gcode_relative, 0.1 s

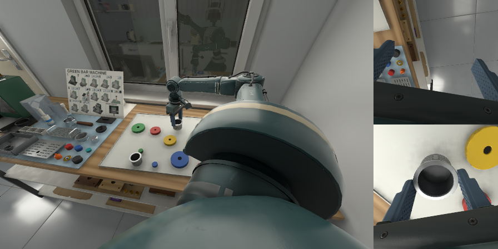R 392 -517 85, 0 -1 -100, -1 100 -1, 60. L 480 31 351, 0 0 -100, 0 100 0, 110. Base. Head -60 40. Camera 72 -73 517, 38 -66 -64, -87 -50 0

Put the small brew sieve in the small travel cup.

T1 G91 G1 X-21.0 Y-8.4 Z6.9 A0.1 B0.0 C-0.7 S49.2
